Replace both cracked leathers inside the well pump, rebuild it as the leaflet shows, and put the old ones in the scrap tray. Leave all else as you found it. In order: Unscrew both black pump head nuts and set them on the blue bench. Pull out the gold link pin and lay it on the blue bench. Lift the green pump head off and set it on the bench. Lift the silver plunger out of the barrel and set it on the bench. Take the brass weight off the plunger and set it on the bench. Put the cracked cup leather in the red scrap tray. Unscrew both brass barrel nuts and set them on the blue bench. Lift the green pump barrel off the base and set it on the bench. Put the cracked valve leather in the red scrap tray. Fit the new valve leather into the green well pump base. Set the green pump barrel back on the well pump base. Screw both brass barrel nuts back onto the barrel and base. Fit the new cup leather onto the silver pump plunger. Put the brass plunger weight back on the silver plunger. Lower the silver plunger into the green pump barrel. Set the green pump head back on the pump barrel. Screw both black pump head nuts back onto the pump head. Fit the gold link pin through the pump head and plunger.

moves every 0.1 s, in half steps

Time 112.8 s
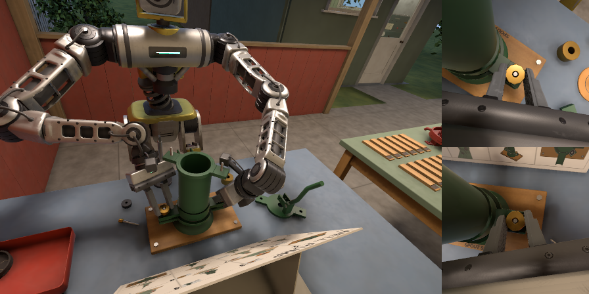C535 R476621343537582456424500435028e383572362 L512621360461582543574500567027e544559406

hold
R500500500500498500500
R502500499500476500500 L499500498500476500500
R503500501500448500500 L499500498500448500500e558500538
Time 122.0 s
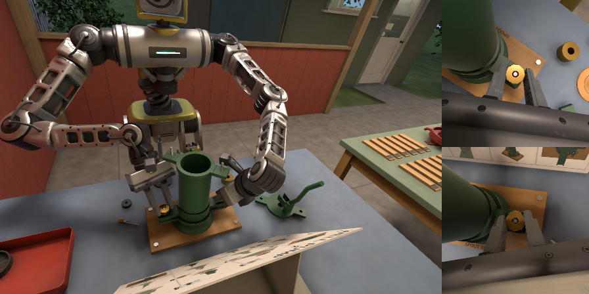C535 R476621343538582457424501435027e383585369 L512621360461582543574500567027e544562407

hold
hold
R502498499500478500500 L499500498498478501500
R503498501500450500500 L499502498498448501500
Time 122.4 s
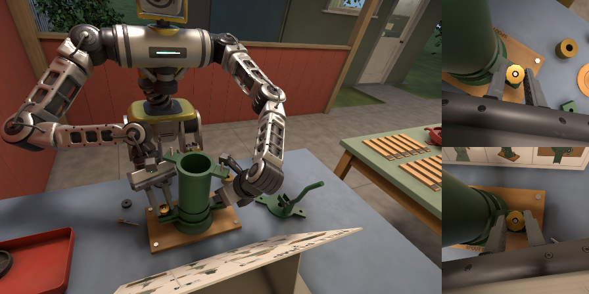C535 R476621343539582458426500433027e383584369 L512621360460582542572500569027e544562407

R504500503500426500500 L498502496500424500500e577512564
R503500505500412500500e459424472 L498502496500412500500
R502500504500410500500e476408461 L498502496500410500500
R502500504500416500500e497430468 L498502496500416500500
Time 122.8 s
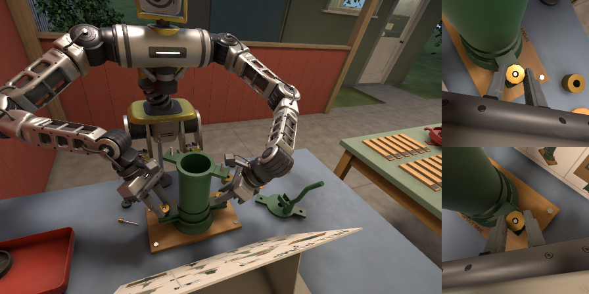C535 R476621343556582487477500403027e375570364 L512620359444582511520500598027e561564422

R501500502500422500500 L500502496498422501500
R499500503500424500500 L500502496498424501500
R499500503500424500500 L500502496500424500500
R499500503500422500500 L503502496500422500500
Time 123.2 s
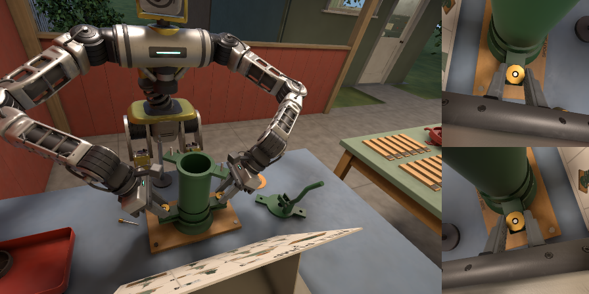C535 R476621344554582520534500406027e380566360 L512620358447582479463500593027e570565435

R498500501500420500500e566498480 L501502497500422500500
R498500501500420500500 L501502497500422500500e506524533
R498500501500422500500 L501502497498422501500e489560531
R498500501500420500500 L502502499498418501500e472582523
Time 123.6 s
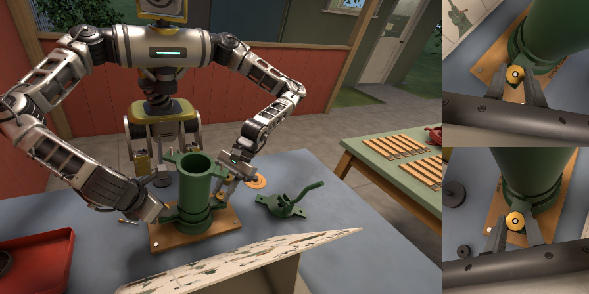C535 R476621345534582546580500441027e396566356 L512620358468582453418501557027e571569443

R497500499500410500500 L502502499500410500500
R497500499499410498500 L502502499501410502500
R497500499497430499500 L502502499499428503500
R499500498498454501511 L500502500501452502511
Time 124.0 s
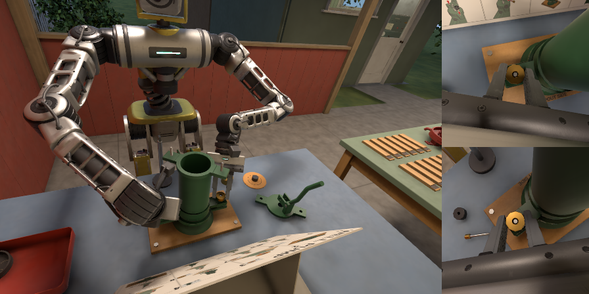C535 R475621345505581558600500492027e417563355 L513620358498582442400501505027e563582440

R499500498498476501500 L500502500501478502500
R499500498 L500502500500494500500
hold
R500502500499514498500 L500500500500514500500
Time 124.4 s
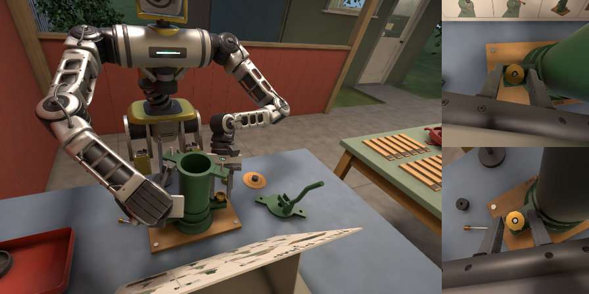C535 R475620345496582557600500507038e421563356 L513620358506582442401500490038e561584439

R503502501500554500500e431508492 L498502501502554499500
R502502499500588500500 L496500502502588499500e552440527
R502500499500594500500 L496500502500594500500e553416511
R504498498500586500500 L498500501501586502500e542406490
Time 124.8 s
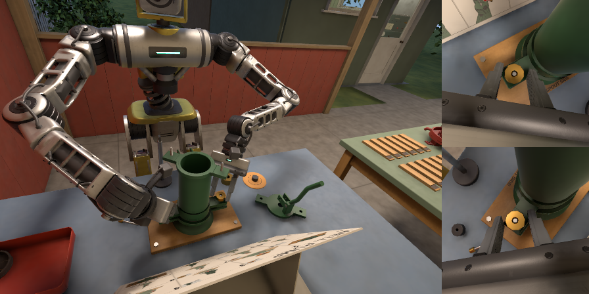C535 R475621345524582551590500457038e402565355 L512621358477582448409501541038e570573443

R504498498502580499500 L500498500501580502500e525420478
R501500497502576499500 L502498499500574500500
R501500497502574499500 L501498502500572500500
R503500496500574500500 L497500504500574500500
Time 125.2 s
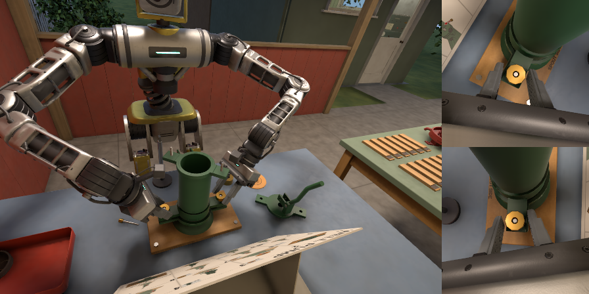C535 R476620344549582530553500415038e385566358 L512621358453582468444500583038e572563438

R501500497500574500500 L497498504500576500500e476502458
R501500497500574500500 L497500504500576500500
R500500500502576499500e470506515 L499500503498576501500
R502502499502578499500e482538523 L499500503500580500500
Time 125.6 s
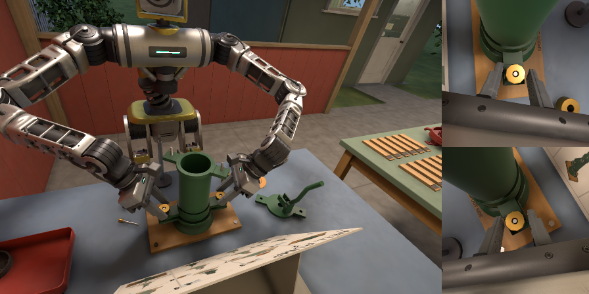C535 R476621344557582500501500400038e376566362 L512621359443582498496500600038e566564428

R501500497500582500500e499572534 L499500503500584500500
R499500494500586500500e520594544 L500500504500586500500
R496500493500592500500e541594542 L502500504499588498500
R496500493500592500462 L504500503499588498462
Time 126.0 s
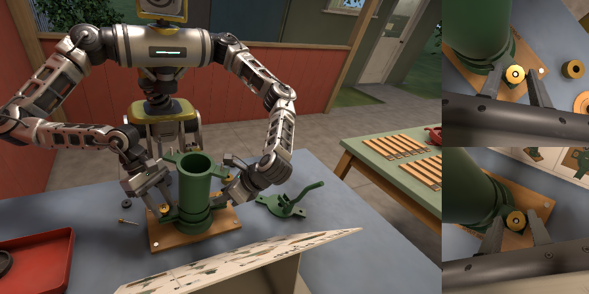C535 R476621343547582467442500418038e379583370 L512620359452582532556500583038e551562412

R498500496500562500500 L501500502500560500500
R499500498
R500500500498504501500 L500500500499504498500
R500500500500498500500 L500500500499496498500
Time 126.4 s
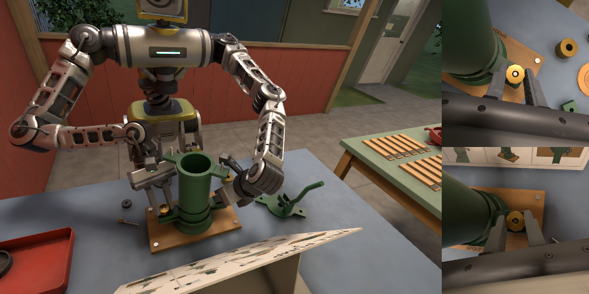C535 R476620343536582455422500437027e385588371 L512620360462582544576500565027e543561406

R500500500500474500500 L499500498499472498500
R501502502500444500500 L498502496500444500500e558508542
R504502503500420500500 L498502496500422500500
R503502505501408502500e460428469 L498502496500408500500
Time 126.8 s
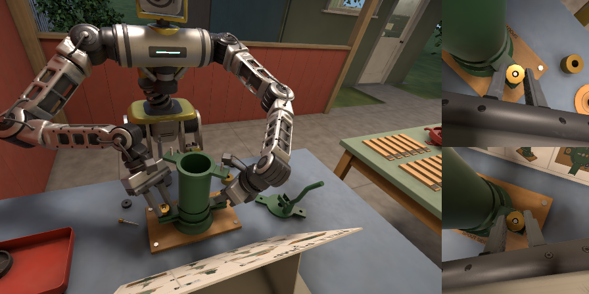C535 R476620343550582471449500414027e378582370 L512620360450582528548500588027e553562414

R503502505500408500500e478412457 L498502496500408500500e578506583
R500502504500416500500e499428462 L498502496498414501500
R499502503500422500500 L500502496498420501500
R499502503500422500500 L500502496499422503500
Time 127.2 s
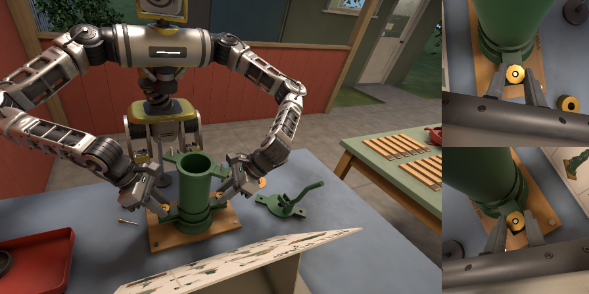C535 R476620344557582506511500401027e376568362 L512620359444582491485500599027e567563430

R499502503500422500500 L500502496499424503500
R498502501500424500500 L501502497498424501500
R498502501500424500500 L501502497500426500500
R498502501498426501500 L501502497501426502500e504528529
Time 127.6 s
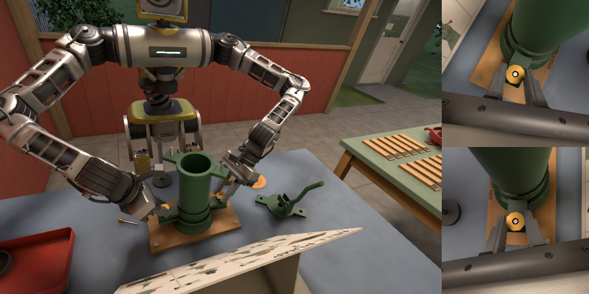C535 R476620344545582536563500422027e388568359 L512620358457582462435501576027e573561439

R498502501498426501500 L501502497501426502500e488566529
R497502499498420501500 L501502497500422500500e471590522
R496502500498408501500 L502502499500410500500e451596505
R497502499498412501500 L502502499499410503500
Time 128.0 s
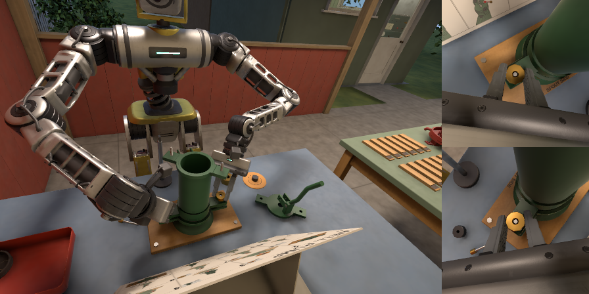C535 R475620345516582556596500472027e408566355 L513620358486582445403501526027e567578443

R496502497498432501500 L502502499499430503500
R498502496497458499500 L500502500500458500500
R499502498498482501500 L500502500500480500500
hold
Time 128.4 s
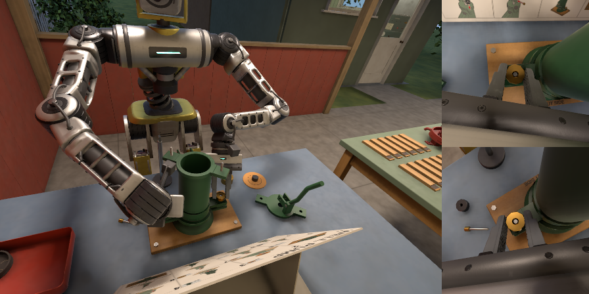C535 R475620345496582558600500507027e420564356 L513620358506582442401500490027e561585439

hold
R501502497500500500511 L498502501501500502511
hold
R500500500498500501500 L502500499500500500500
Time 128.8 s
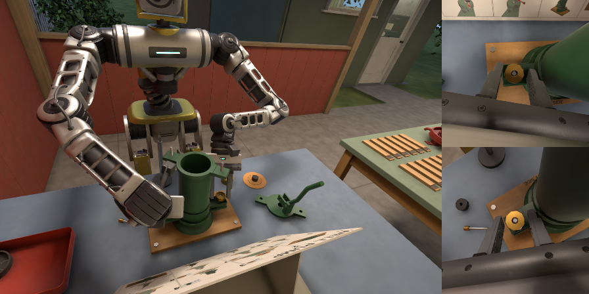C535 R475620344496581558600500507038e421564357 L513620358506582443401500489038e561585439

hold
R500500500500504500500 L502500499500506500500
R502502499500540500500e450506494 L500502500502540499500
R502502499500582500500 L498502501502582499500e550446528
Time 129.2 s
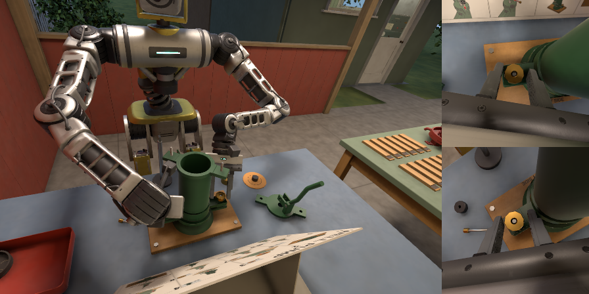C535 R475620345502582557600500496038e417564356 L513621358499582443400500501038e563583441

R499500498500596500500 L496500500499596498500e557418516
R502498499500588500500 L496498502500588500500e548404493
R504500498500582500500 L499500503501580502500e532410479
R504500498502578499500 L503498501500576500500
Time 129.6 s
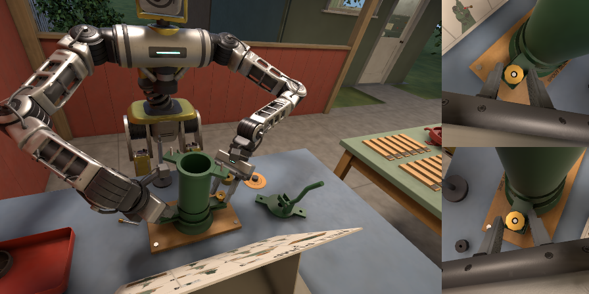C535 R476621344537582543576500435038e394568357 L512621358465582455422500562038e573565441

R502500499502574499500 L502498499500574500500
R501500497500572500500 L497500504500574500500
R501500497500574500500 L497500504500576500500
R501500497502580499500 L497500504500580500500e468502447
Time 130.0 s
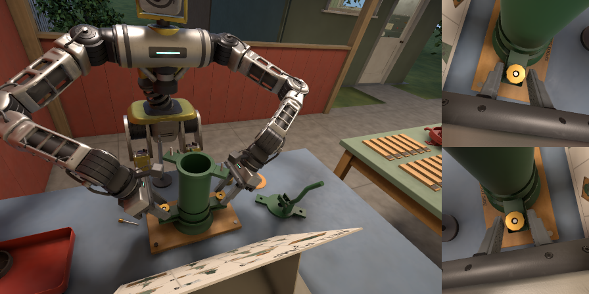C535 R476620344554582518532500405038e380568361 L512621358447582480465500594038e570564435

R501500497502582499500e464516523 L497498504500584500500
R501500497500586500500e483552533 L498500505500588500500
R501500497500590500500e505586545 L500500504500590500500
R499500494500592500500e530598550 L502500504500592500500
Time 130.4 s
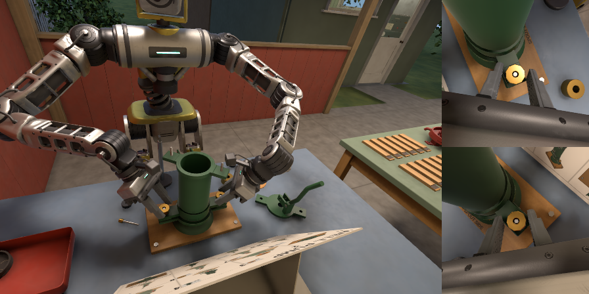C535 R476620344555582483470500405038e376578368 L512620359445582516528500596038e559563419

R496502493500596500500 L502502504500594500500
R496500493500588500462 L501500502499586498462
R498500496500554500500 L501500502499552498500
R499500498500520500500 L503500501
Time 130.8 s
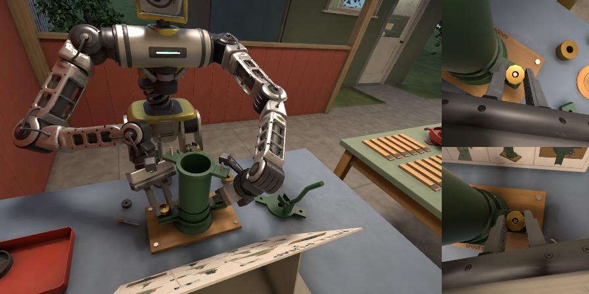C535 R476620343537582456423500436028e385591374 L512620360462582543575500566028e543561406

hold
R500500500500494500500 L499500498500494500500
R502500499500468500500 L499500498500468500500
R503500501500438500500 L498500496498438501500e567508549
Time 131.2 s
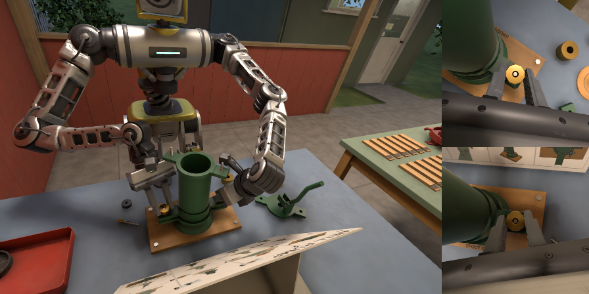C535 R476620343540582459429500430027e383589373 L512620360459582540569500572027e546562408

R502502504498416501500 L498502496498414501500
R503502505498404501500e460424462 L498502496500404500500
R502502504500404500500e480414452 L498500496500406500500
R499502503500412500500e504434460 L500500496498412501500e561498576
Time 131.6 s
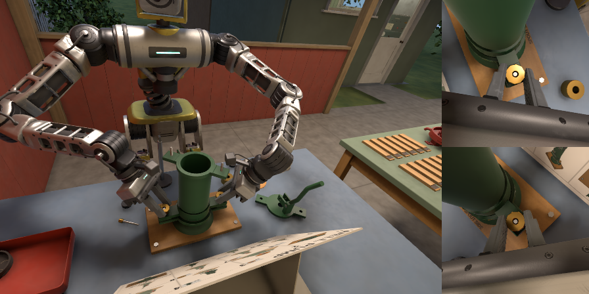C535 R476620343557582493487500401027e375575366 L512620359444582506510500600027e563564424

R499502503498418501500 L500500496499416503500
R499502503498420501500 L500500496499420503500
R498502501498422501500 L501500497498422501500
R498502501498424501500 L501502497500424500500
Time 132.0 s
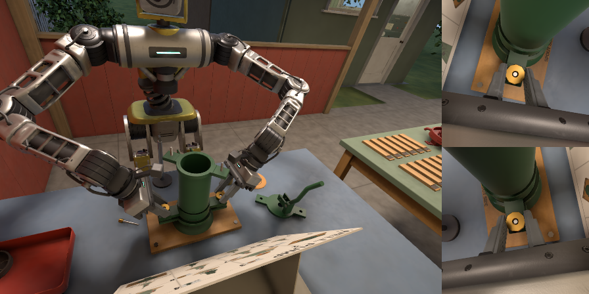C535 R476620344551582526545500411027e383571361 L512620358451582472451501587027e572562437

R498502501498424501500 L501502497501426502500e509516531
R498502501498424501500 L501502497501426502500e495550530
R497502499497422499500 L502502499501422502500e477578525
R496502500497412499500 L502502499500412500500e459596516
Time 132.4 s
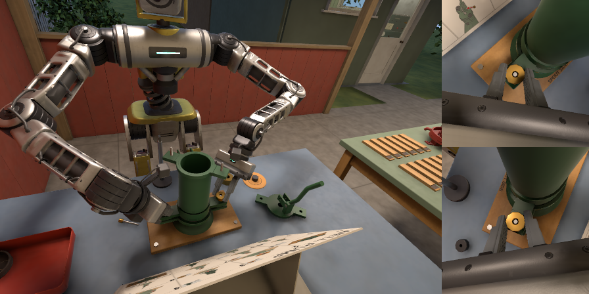C535 R476620345529582550586500450027e400569357 L512620358473582450412501548027e571571443

R495502498497406499500 L502502499500406500500
R496502497498422501500 L502500499499422503500
R498500496497448499511 L503500501499446503511
R498500496497474499500 L500500500500472500500
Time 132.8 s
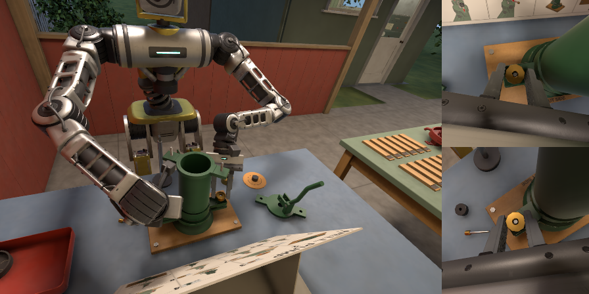C535 R475620345499582558600500503035e419565357 L513620358503582442400500494038e562583440

R499500498500490500500 L500502500500490500500
R500502500
R501502502498508501500 L500502500500508500500
R503502501498544501500 L500502500502542499500
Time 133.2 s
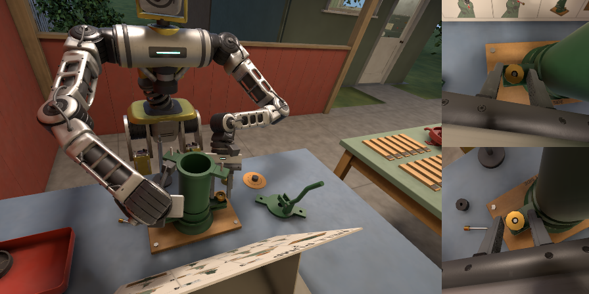C535 R475620345497582557600500505038e420565357 L513620358505581442400500492038e561584440

R502502499500580500500e401520495 L498502501502580499500
R502500499500592500500 L496500502500592500500e553432520
R504498498502586499500 L496498502500588500500e544418498
R504500498502582499500 L498498501500582500500e532412479
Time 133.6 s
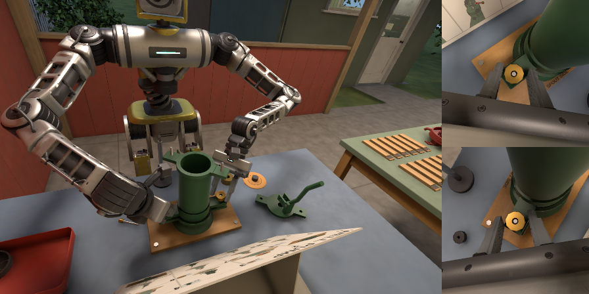C535 R476620344530582549585500448038e399569357 L512621358472582450413501550038e571571443

R501500497500580500500 L500500500501578502500e517428471
R501500497500578500500 L503500501500576500500
R501500497502576499500 L499498503500578500500
R501502497502580499500 L496498505500582500500
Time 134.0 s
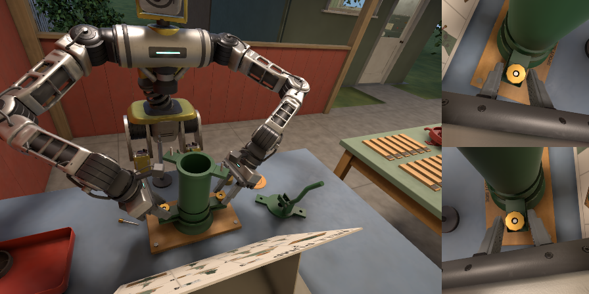C535 R476620344552582524543500410038e382571361 L512621358450582473454500589038e571563437

R501500497500584500500 L495498503500586500500
R502500499500586500500e471532531 L497500504500588500500
R504500498502590499500e493572544 L500500504500592500500
R500502496502594499500e518600558 L502500504500594500500
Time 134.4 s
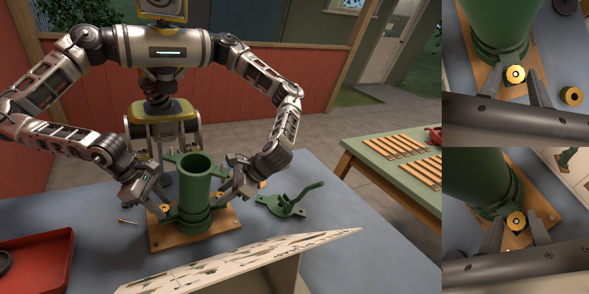C535 R476620344556582489481500402038e376578368 L512620359443582509517500599038e562564422

R496500493500596500500e542598557 L502502504500596500500
R496500493500598500500 L502502504499596498500
R497500495500578500462 L502500504499574498462
R498500496498540501500 L503500501499536498500
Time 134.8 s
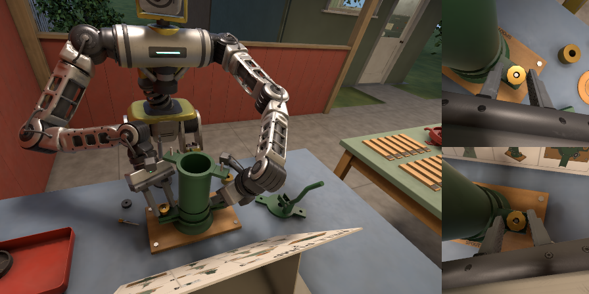C535 R476620343539582458425501434028e386594377 L512620360460582542573500568028e544561407

hold
hold
R500500500500484500500 L501502497499484498500
R503500501500456500500 L500502496499456498500
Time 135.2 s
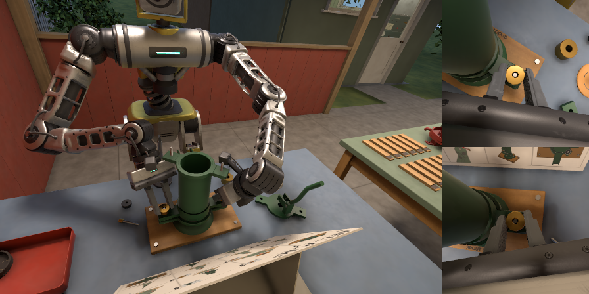C535 R476620343538582457425500434027e386594377 L512620360461582542573500568027e544561407

R503502501501428502500 L500502496499428498500e575510558
R502502504501408502500 L499502494499408498500
R503502505500402500500e463422454 L499502494500400500500e587508588
R502502504500406500500e483412444 L502502495500402500500
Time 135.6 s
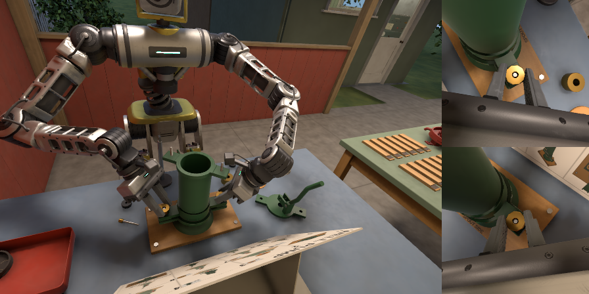C535 R476620343556582487478500403027e376582370 L512620359444582512521500598027e561564421

R499502503500412500500 L502502495500408500500
R499502503500418500500 L503502496500414500500
R499502503498422501500 L503502496500418500500
R498502501498422501500 L504502498500420500500
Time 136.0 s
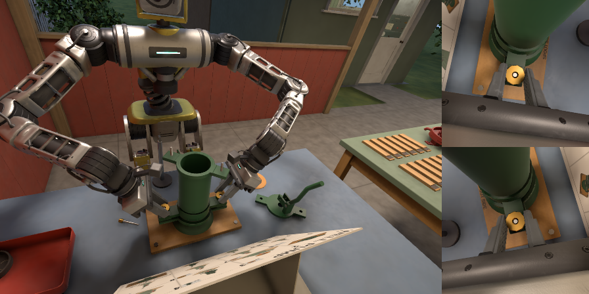C535 R476620344553582522538500408027e382574363 L512620358448582476459500591027e571563435

R498502501500422500500 L504502498500422500500e516502537
R498502501498424501500 L502502499500424500500e503532532
R498502501498424501500 L502502499499424503500e489562531
R497502499498418501500 L502502499498416501500e467590524
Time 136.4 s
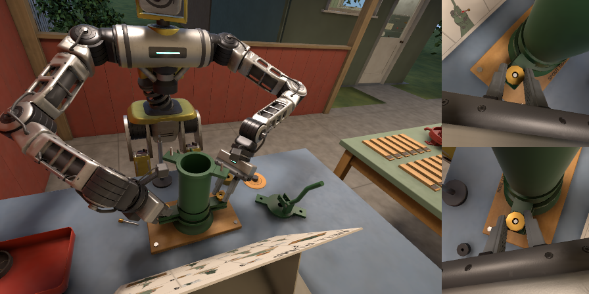C535 R476620345533582548582500443027e398572358 L512620358469582452416501555027e572569442

R496502500497406499500 L503502501498406501500e447596507
R497502499497412499500 L503502501499410503500
R496502497498434501500 L504502503499432503500
R499502498497462499500 L501502502499460503500
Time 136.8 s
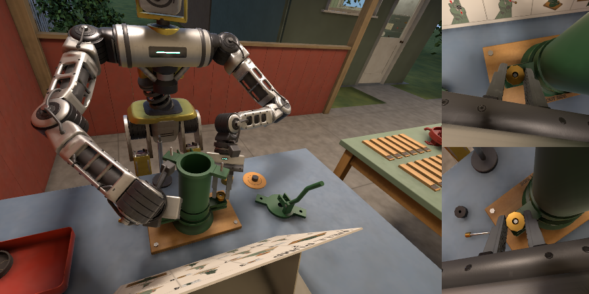C535 R475620345500581558600500500027e418567357 L513620357502582443400501498027e562584440

R499502498497484499500 L499502503499482503500
hold
hold
L500500500500500500500
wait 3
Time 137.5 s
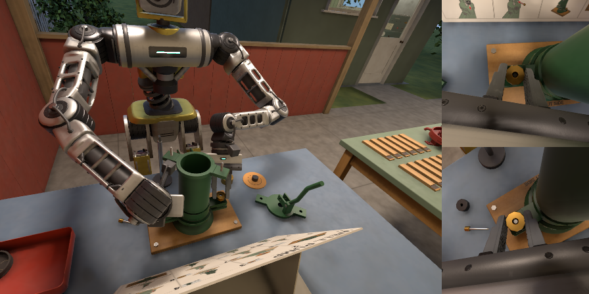C535 R475620345496582558600500507027e421566357 L513620357506582443401501490027e560585439

R501502497500500500511 L500500500500500500511
hold
hold
hold
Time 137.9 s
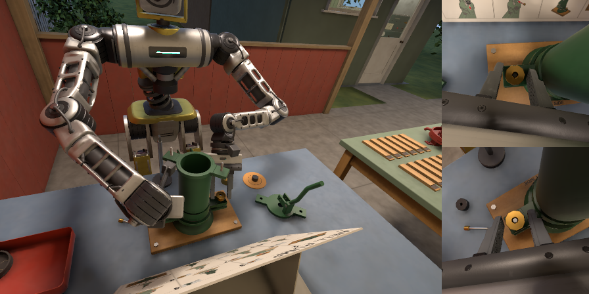C535 R475620344496582558600500507038e421566357 L513620357506582443401501490038e560585439

R500498500497502499500 L500500500500502500500
R501500502498536501500 L498502501501536502500
R503502501500578500500 L495502503501578502500
R502500499502596499500 L495500503498596501500e557428523
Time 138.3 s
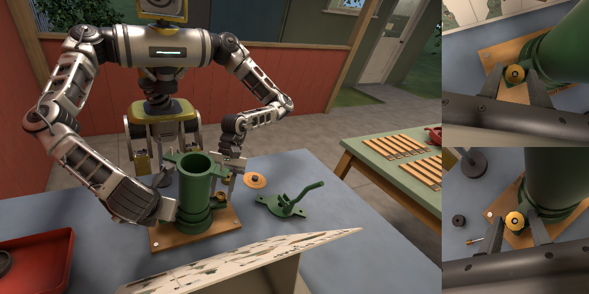C535 R475620345517582554596500471038e411569357 L512621358485582445403500526038e565581443

R501498497502590499500 L494498501498592501500e551410499
R504500498500584500500 L498498501500584500500e537408481
R504500498500580500500 L501498502500580500500
R501498497502576499500e423506521 L501498502500576500500
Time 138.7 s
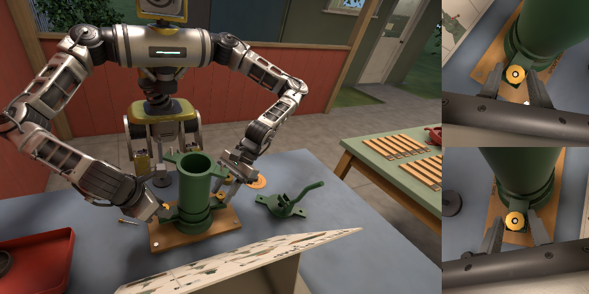C535 R476620344545582535561500421038e391574361 L512620358457582463436501577038e572565440

R501500497502574499500 L497500504501576502500
R501502497500580500500 L498498501500580500500
R501502497500588500500e451520532 L497500504500588500500
R502500499502594499500e474554545 L497500504500596500500
